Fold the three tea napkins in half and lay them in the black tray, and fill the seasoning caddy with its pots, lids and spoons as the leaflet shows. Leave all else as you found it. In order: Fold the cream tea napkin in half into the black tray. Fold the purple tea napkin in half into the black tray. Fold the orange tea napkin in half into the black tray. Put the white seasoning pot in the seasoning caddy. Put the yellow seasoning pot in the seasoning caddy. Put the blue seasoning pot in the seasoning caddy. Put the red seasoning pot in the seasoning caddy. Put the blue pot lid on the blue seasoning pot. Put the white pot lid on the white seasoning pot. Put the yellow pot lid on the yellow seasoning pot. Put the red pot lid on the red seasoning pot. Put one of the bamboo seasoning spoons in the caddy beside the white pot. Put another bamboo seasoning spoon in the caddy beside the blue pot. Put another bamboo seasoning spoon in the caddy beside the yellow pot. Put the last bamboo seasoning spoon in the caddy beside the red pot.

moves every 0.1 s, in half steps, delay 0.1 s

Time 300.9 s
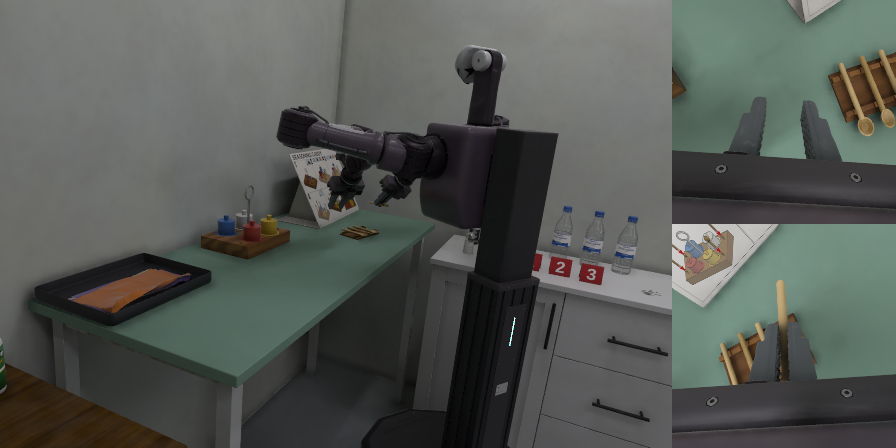C515 R548595708448575541583532546007e650518708 L509592663472580553589500546030e478522574

R524480510479522511500 L526504511503490502500e511478570
R525484508479522511500 L526506511503492502500e516470566
R524486507480522509500 L524506510503492502500e518472563
R524488507480522509500 L520504510503490502500e518476558
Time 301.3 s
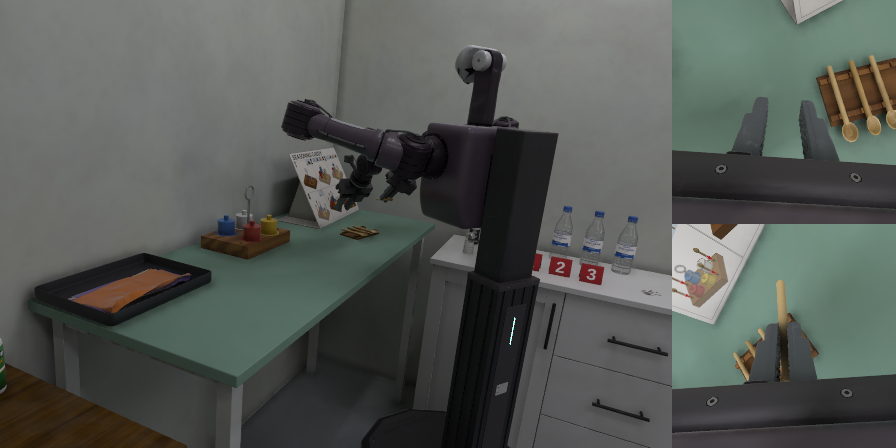C515 R553591710448577537585545526007e658518707 L514593666467578553585500552027e480516589

R520490505481524512500 L514504511503490502500e522478556
R518494504481524512500 L513506510503490502500e523480551
R518496501479522511500 L513506510502492501500e522482544
R518494501479522511500 L510506511502496501500e522486537
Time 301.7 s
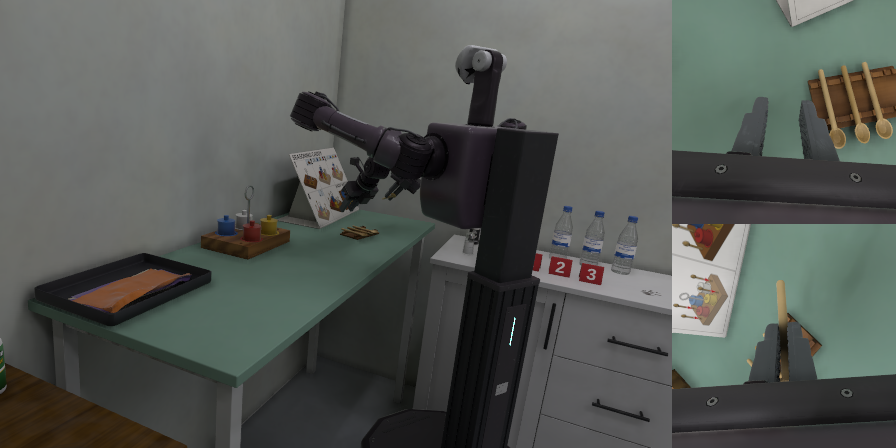C515 R558589712448578535584554503007e665520706 L518595669462577552581500559027e485511601

R517494503479522511500 L510506511502496501500e520486533
R515496502479522511500 L509506508502496501500e521486531
R515496502480522509500 L509508508502496501500e522486530
R516496500480522509500 L508508510500496500497e523488528
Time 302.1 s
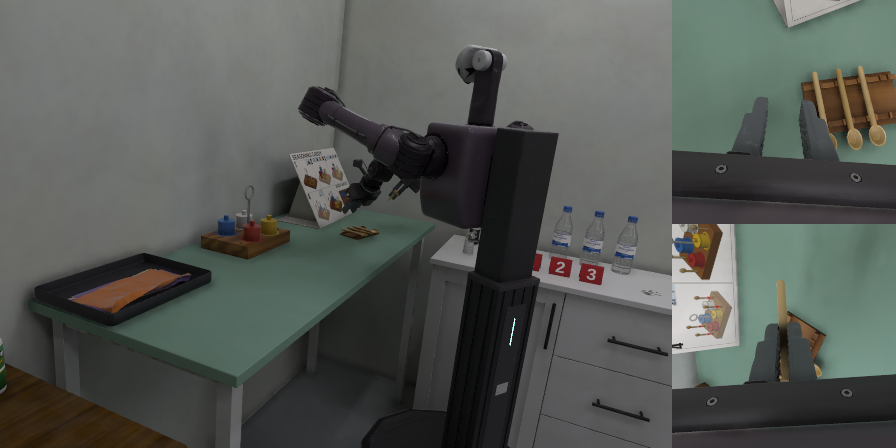C515 R561588713447579531578560480007e670522705 L520596671460576552579500561027e490507609

R516496500479522511500 L508508510500496500500e523490528
R516496500481524512500 L509508508502496501500e523494531
R516496500481524512500 L509508508502496501500e525494529
R516496500479522511500 L508510507501496503500e525492529
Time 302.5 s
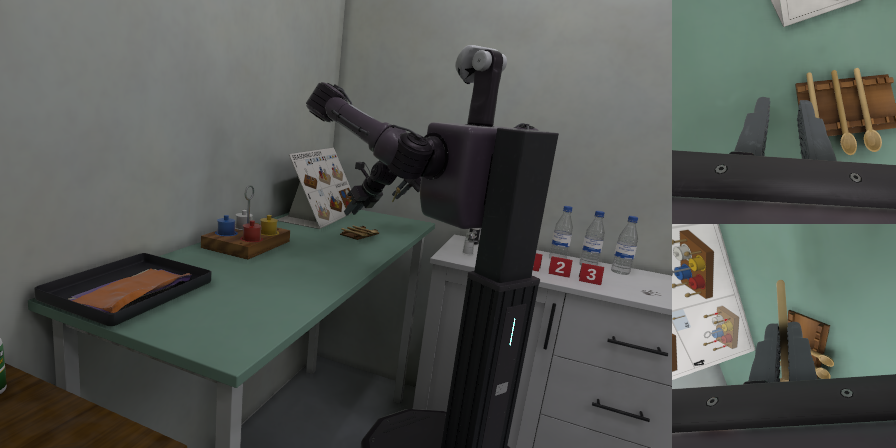C515 R565588713446579528567561458007e676524704 L521598674458575551577500564024e495505615

R515496502479522511500 L506508509502494501500e526492527
R513496501479522511500 L506508509502494501500e526496527
R514496499479522511500 L508510507502496501500e525494525
R515496498479522511500 L508510507502496501500e526494523
